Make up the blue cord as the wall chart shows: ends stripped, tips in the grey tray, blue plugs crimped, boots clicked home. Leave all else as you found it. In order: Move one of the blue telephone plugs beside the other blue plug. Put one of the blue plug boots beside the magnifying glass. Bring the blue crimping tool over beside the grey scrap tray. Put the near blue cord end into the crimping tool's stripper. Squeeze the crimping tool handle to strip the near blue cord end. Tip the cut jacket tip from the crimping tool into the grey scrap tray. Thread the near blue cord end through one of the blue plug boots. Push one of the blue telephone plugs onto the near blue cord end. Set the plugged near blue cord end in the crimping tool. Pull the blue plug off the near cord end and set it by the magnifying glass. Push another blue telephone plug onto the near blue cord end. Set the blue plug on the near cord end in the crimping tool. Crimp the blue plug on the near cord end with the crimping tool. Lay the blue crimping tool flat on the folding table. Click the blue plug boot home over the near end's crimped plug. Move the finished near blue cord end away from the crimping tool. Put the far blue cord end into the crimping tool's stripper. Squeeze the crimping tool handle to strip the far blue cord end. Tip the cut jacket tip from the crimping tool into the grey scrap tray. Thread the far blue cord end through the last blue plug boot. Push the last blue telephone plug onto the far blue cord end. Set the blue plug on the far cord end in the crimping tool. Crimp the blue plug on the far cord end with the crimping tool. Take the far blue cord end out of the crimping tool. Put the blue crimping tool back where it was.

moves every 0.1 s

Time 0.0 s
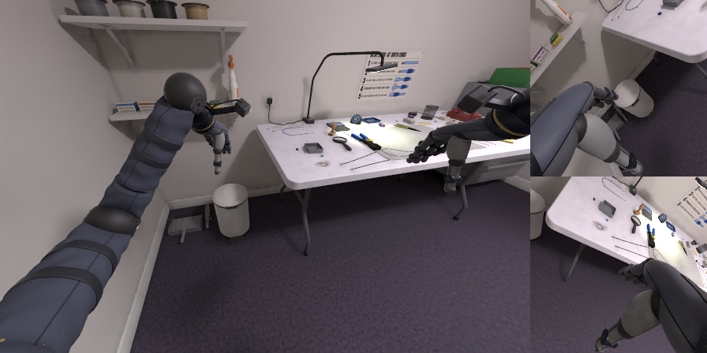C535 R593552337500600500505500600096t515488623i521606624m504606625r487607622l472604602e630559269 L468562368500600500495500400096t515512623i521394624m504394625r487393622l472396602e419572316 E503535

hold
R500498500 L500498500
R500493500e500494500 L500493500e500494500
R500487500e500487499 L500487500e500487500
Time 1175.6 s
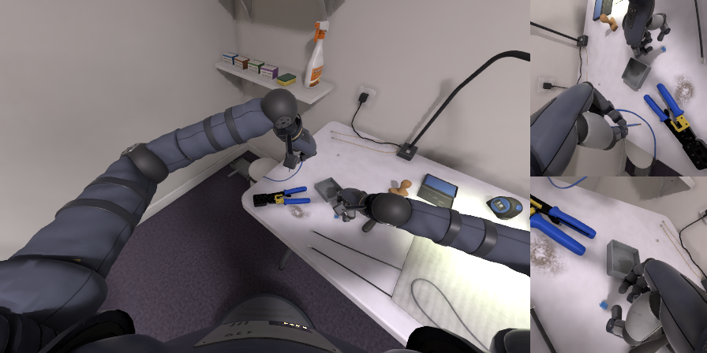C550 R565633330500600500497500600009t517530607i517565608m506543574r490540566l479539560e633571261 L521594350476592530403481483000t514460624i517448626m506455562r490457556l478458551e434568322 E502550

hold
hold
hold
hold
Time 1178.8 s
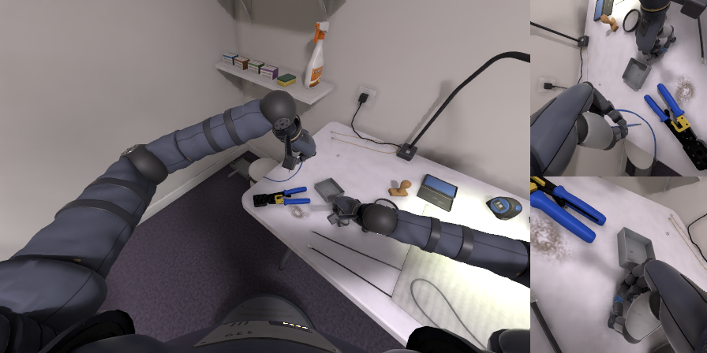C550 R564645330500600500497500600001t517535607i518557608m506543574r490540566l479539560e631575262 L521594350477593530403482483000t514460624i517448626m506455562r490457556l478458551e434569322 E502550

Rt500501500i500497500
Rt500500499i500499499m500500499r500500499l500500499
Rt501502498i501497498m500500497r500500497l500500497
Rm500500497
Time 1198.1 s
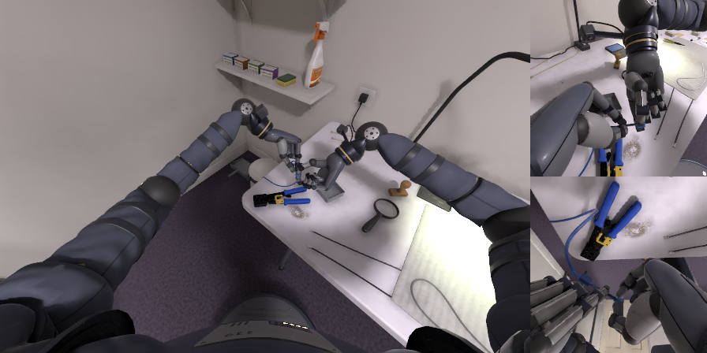C550 R522599339401509489511597479000t517535606i519556608m506545563r490543556l478541551e617576287 L523598348526575439407501462000t514459624i517447626m506455562r490457556l478458551e435588315 E502550

R499500500499502506500
R499500500500500502500
R499500500500499499500
hold
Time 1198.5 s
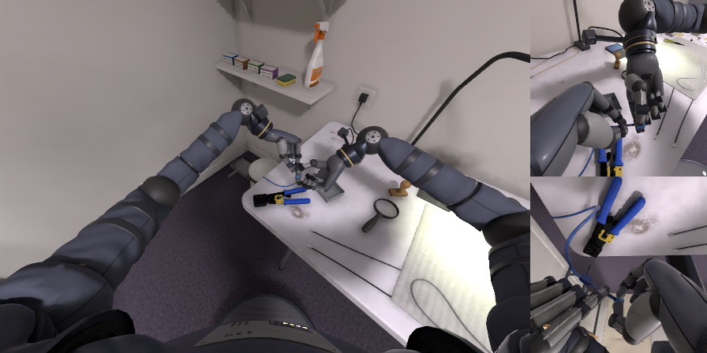C550 R522598339401504489507597478000t517535606i519556608m506545563r490543556l478541551e617577286 L523598348526575439407501462000t514459624i517447626m506455562r490457556l478458551e435588315 E502550

R500500500500500499500
hold
hold
hold
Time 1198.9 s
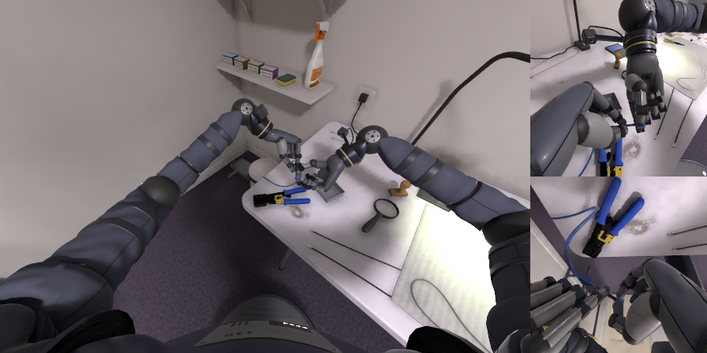C550 R522599339401505490507597478000t517535606i519556608m506545563r490543556l478541551e617577286 L522598348526575439407501462000t514459624i517447626m506455562r490457556l478458551e435588315 E502550

hold
R500499500
R500499499501500500500
R500500498503502500500
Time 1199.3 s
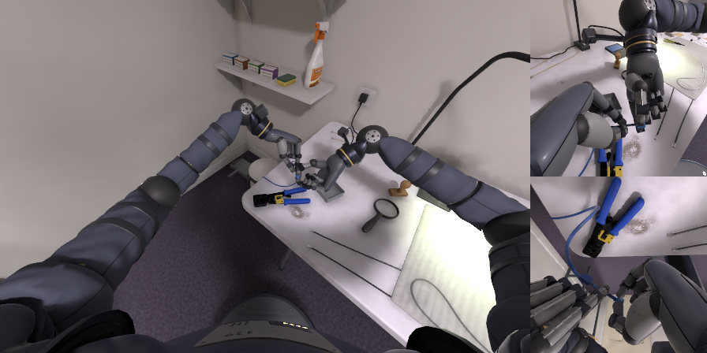C550 R522598339401505490507597479000t517535606i519556608m506545563r490543556l478541551e618577286 L523598348526575439407501462000t514459624i517447626m506455562r490457556l478458551e435588315 E502550

R501500498505504500500
hold
R500500499
hold
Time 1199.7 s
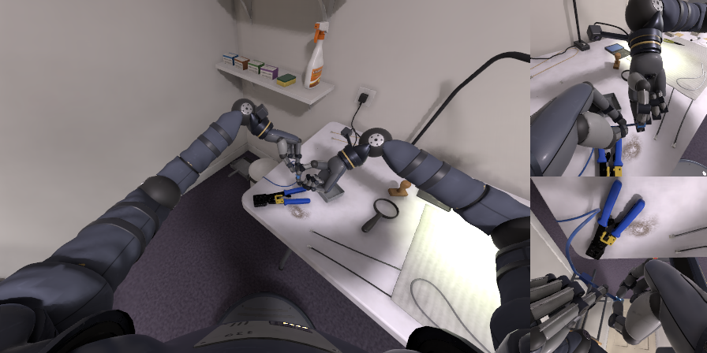C550 R522598338400506493507598483000t518535606i519555608m506545563r490543556l478541551e619576284 L523598348526575439407501462000t514459624i517447626m506455562r490457556l478458551e435588315 E502550

hold
hold
hold
hold
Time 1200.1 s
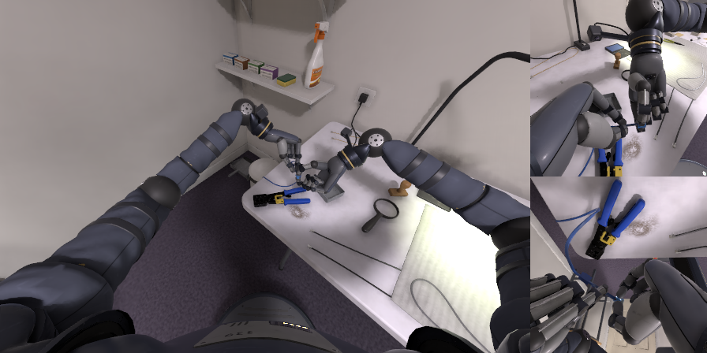C550 R522598338400506493507598483000t518535606i519555608m506545563r490543556l478541551e619576284 L523598348526575439407501462000t514459624i517447626m506455562r490457556l478458551e435588315 E502550

hold
hold
R500499500
hold
